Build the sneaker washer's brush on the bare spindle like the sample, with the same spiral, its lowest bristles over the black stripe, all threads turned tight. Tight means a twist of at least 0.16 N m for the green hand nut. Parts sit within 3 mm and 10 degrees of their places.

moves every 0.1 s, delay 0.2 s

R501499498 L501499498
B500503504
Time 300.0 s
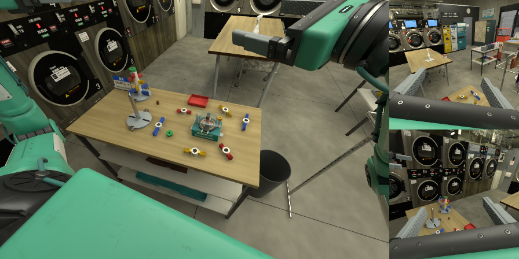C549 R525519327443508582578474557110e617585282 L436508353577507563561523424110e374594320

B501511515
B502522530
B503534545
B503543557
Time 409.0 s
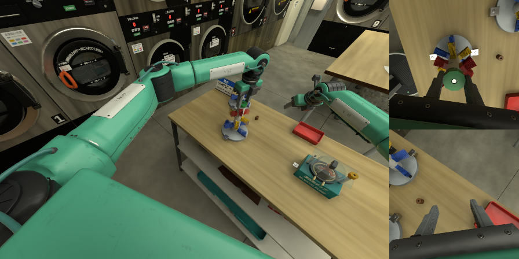C549 R626631399501584554600500499062e626577275 L554616385500600500596500527038e466565351

L499499499501554500500
L499499499501554500500
L499499499501554500500
L499499499501555499500
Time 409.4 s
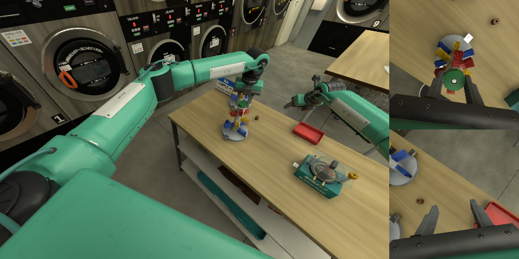C549 R626631399501584554600500499062e626577275 L554616385500600500588500452038e466564351

L499499499501555499500
L499499499501554499500
L499499498501554499500
L499499498501554499500
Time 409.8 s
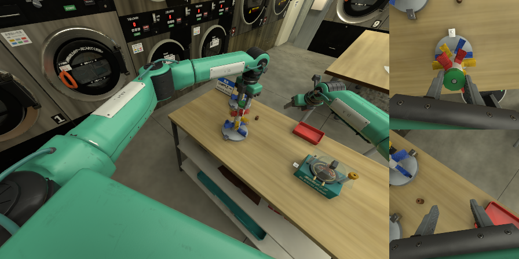C549 R626631399501584554600500499062e626577275 L554616385500600500519500402038e466564351

L499499498501555499500
L499499498501555499500
L499499498501554499500
L499499498501554499500
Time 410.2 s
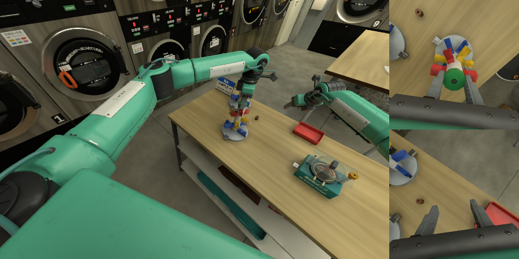C549 R626631398501584554600500499062e626577275 L554616385500600499453499412038e466563351

L499499498501555499500
L499499498501551499500
L499499498501533499500
L498499498500515499490
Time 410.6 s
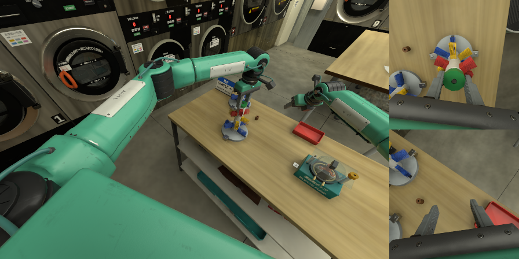C549 R626631398501584554600500499062e626577275 L554616385499600500406499467040e466562351

L499499499500505500490
L498499499500502500490
hold
hold
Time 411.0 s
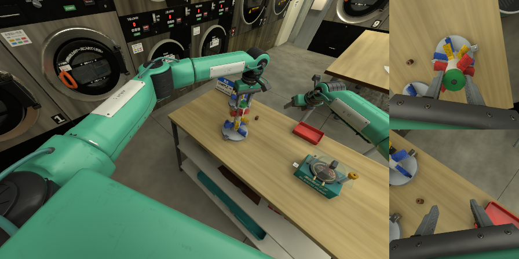C549 R626631399501584554600500499062e626577275 L554616385500600500402500479040e466562351

L498499498500501500530
hold
L499499499
hold
L500495499
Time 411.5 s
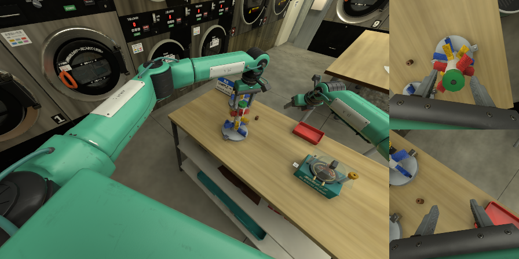C549 R626631399501584554600500499062e626577275 L554616385500600500402500479070e466562351

L499489499
L497479498
L495469495
L489465487
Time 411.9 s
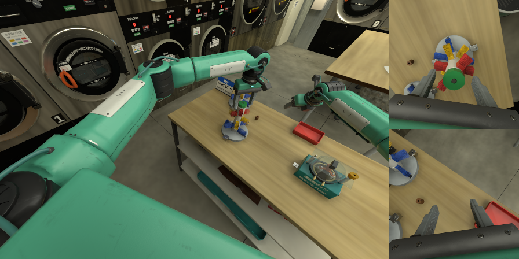C549 R626631399501584554600500499062e626577275 L554613385500600500402500480070e466560351

L481468478
L474477471
L471484468
L474491470499500500500
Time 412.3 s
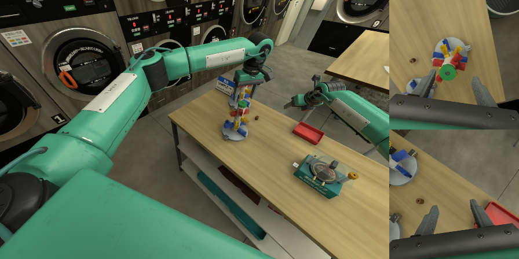C549 R626631399501584554600500499062e626577275 L548600377500600501402500480070e457555353

L481495478
L490498487
L496499494
hold
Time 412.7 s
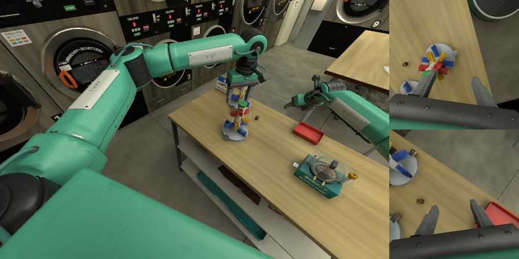C549 R626631399501584554600500499062e626577275 L540597368500600500402500480070e447554354

L499499499
hold
hold
hold
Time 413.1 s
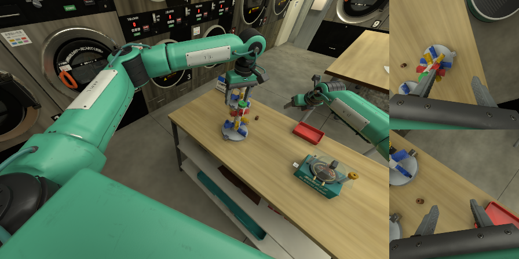C549 R626631399501584554600500499062e626577275 L540597368500600500402500480070e447554354

hold
hold
hold
hold
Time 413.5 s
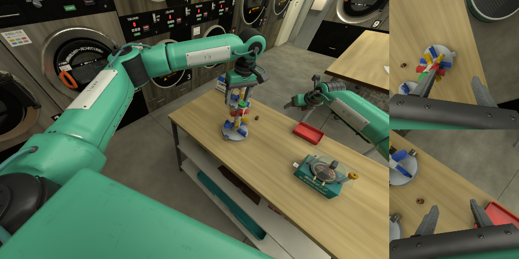C549 R626631399501584554600500499062e626577275 L540597368500600500402500480070e447554354

hold
hold
hold
hold
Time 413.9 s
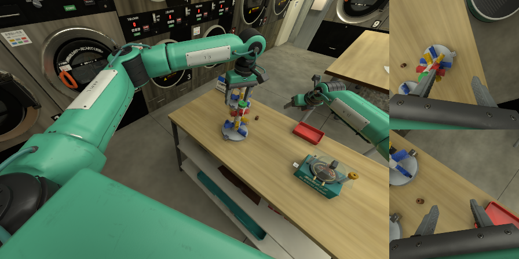C549 R626631399501584554600500499062e626577275 L540597368500600500402500480070e447554354

done
